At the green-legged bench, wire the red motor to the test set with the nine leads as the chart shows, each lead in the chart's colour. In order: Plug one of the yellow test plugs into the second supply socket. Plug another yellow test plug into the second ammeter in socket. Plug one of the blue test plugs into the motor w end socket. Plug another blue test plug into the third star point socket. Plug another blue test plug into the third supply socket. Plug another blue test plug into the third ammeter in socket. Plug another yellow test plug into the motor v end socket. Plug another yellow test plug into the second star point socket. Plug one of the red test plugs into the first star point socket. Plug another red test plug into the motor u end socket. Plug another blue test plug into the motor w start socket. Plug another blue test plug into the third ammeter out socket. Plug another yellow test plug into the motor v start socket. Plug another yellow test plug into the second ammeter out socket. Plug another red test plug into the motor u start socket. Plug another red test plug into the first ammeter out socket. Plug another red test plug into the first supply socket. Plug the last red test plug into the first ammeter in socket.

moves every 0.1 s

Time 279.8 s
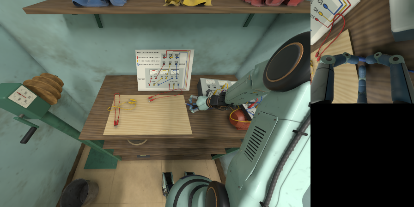C553 R565646359461578549549563439019t500483632i515509633m485509632e571523287

R498504503
R499505502
R499506501
R500506500
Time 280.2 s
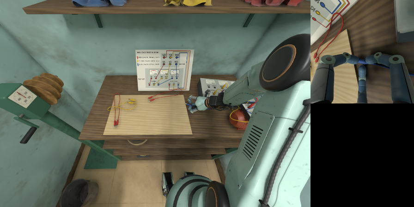C553 R565648360461578549549563439019t500483632i515509633m485509632e571524289

R500505500
R500505500
R500500500
hold
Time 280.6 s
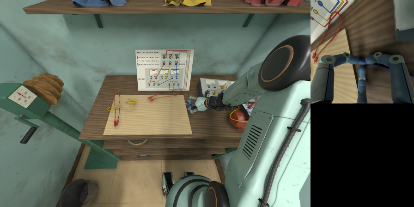C553 R565649360461578549549563439019t500483632i515508633m485508632e571525290

hold
hold
Rm499501501
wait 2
R499500501500495500500
R498499502500488500500
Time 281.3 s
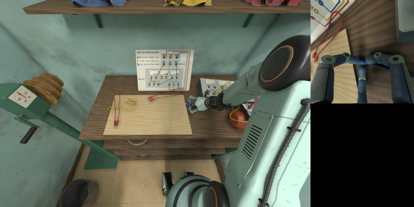C553 R564649360459578548550563441019t500483632i515508633m485508633e572525290

R497499502500484500500
R497500501500483500500
R497501501500482500500
R497500502500482500500
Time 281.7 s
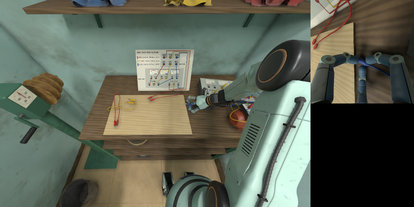C553 R563649360450578538562563453019t500483632i515508633m485509633e574528293

R497500502499483500500
R497500502499483500500
R498502501500488501500
R499503500
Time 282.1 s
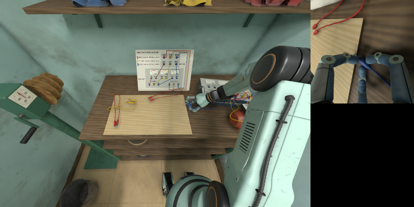C553 R562649360442578524572563470019t500483632i515508633m485509633e576532296

R500502500500499500500
hold
Rm500501500
Ri500501500
Rt500502500i498500500m503500500
Rt500505500i496498500m505499500
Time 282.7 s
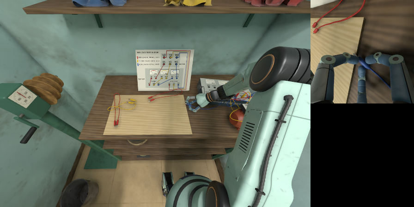C553 R562649360441578522573563472018t500483632i515508632m485508632e576533297

R499502500501501500500
Rt500504500i496498500m505498500
R500502500t500504500i495498500m500501500
Ri500501500
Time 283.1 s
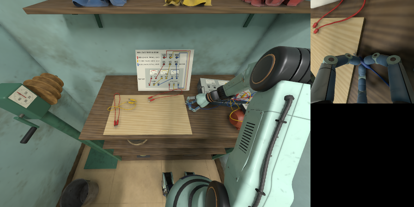C553 R562649360441578523572563472011t500487632i512506633m488507633e576532297

Rt500504500i500501499
Rm500500499
Rt500504500
hold
Rt500504500
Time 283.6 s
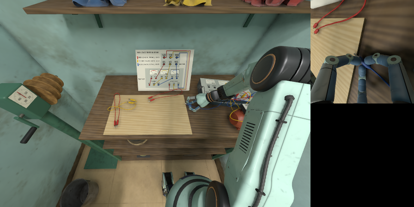C553 R562649360441578523572563472011t500489632i512507633m487507633e576532297

R500501500
R500498500t500504500
R500491500t500505500
R500483500t500501500
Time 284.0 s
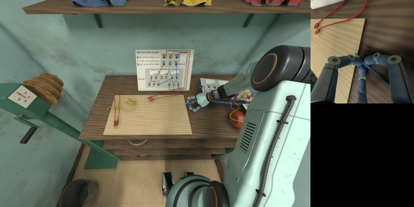C553 R561648360441578523572563472009t500492632i512507633m487507633e575531295

R500478500t500501498i496498497m504498497
R500479500t500502497i493496495m507496495
R500485501t500504496i491495494m509496494
R500494500t500503498
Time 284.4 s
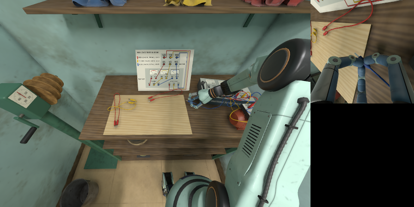C553 R562639360442578524572563472006t500495630i512506632m487506632e574527291

hold
Rt500500501
hold
R500498500i490499495
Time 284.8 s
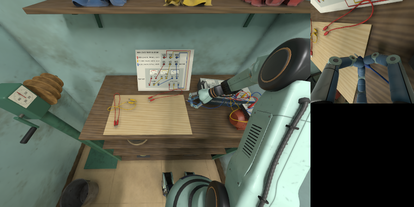C553 R562638360442578523572563472005t500496629i512504632m487505632e573526291

R500491500i490499494
R501482499500500499500
R503474497501499495500
R506465495502498490500
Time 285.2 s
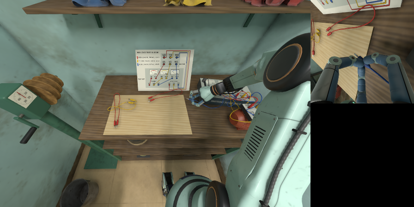C553 R562631360444579524574561472005t500496629i512504632m487505632e571522286

R511456491503496485500m510498495
R517451487504494480500t500501499i492498495m508497495
R522451484504492478500t500503499i494497497m506497497
R527451482503491477500t500498503i501501502m498501502
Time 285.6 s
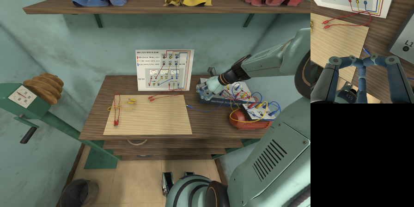C553 R568614355462589525588543481000t500496630i508505630m491505630e563510269

R522467487502493483500t500500503i498499502m502499502
R510487495i497498501
Ri495498500m504498501
Ri494497499m505497500
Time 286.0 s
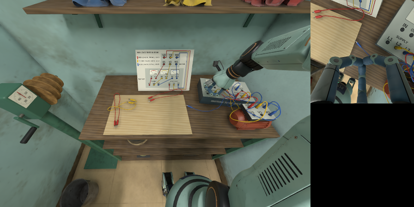C553 R576603351478594525596526489001t500495633i509505634m491505634e561507262

Rt500501499i497499498m502499498
Rt500503498i495497496m504498496
Rm504498496
R499499500t500500499i498499497m502499498
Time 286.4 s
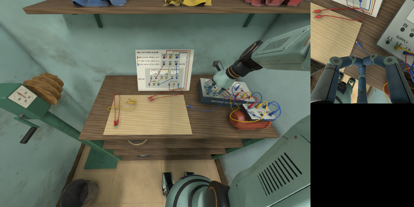C553 R576603351478594525596526489000t500495633i508504634m492504633e561507262

R497499500t500493500i503502498m497502499
R496510501500502502500t500488501i507505499m493504500
R495525501500504505500t500489501m494504500
R494538501499508510500t500494499i505503500
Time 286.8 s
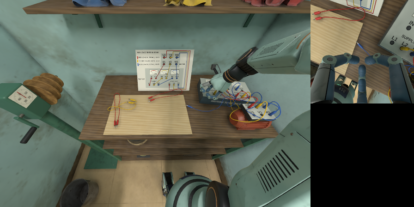C553 R574610351474593526594531485017t500483633i514508633m486508633e561508264

R493546501498513514500t500498499
R493549501497515516500i501500500
R493548501497515517500
R493544502497512516500
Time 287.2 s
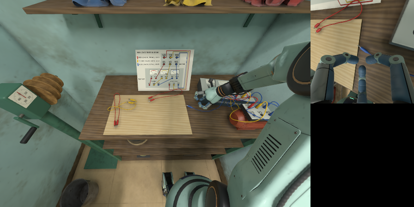C553 R570630352458586529578551464019t500482633i515509632m485509633e568514276

R494536502497509512500
R496527502498506507500
R497519501499503503500
R498511500500501501500
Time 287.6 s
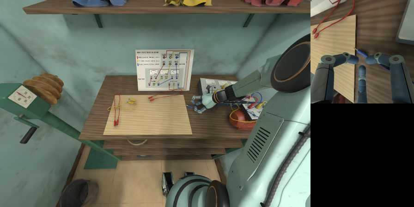C553 R568641353452582530570557456019t500482633i515509632m485509633e573521285

hold
hold
hold
R499500501
R498502502500499500500
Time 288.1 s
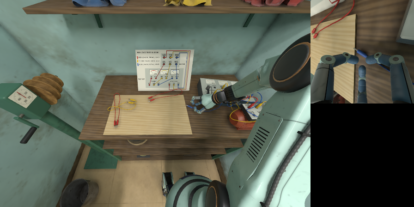C553 R568642353452582530570557457019t500482633i515509632m485509633e573522286

R497503503500498500500
R496504503500497500500
R496504502
R496503502500498500500
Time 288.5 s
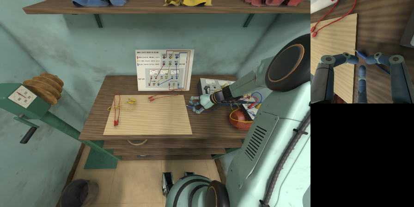C553 R566643354451582528571557459019t500482633i515509632m485509633e573523288

R496503502500497500500
R497504503
R497504503500498499500
R496503502500498499500
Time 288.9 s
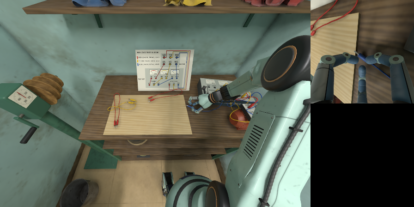C553 R564645355450583526573556462019t500482633i515509632m485509633e573525289

R496503502500498500500
R496504502500498500500
R497504503500498500500
R497504502
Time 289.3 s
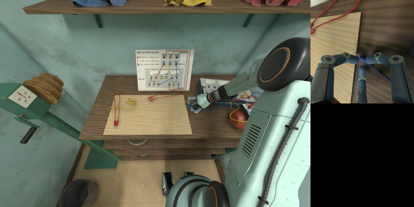C553 R563647356450583525574556464019t500482633i515509632m485509633e573526291

R498505501
R499505500
R499505501
R499505501
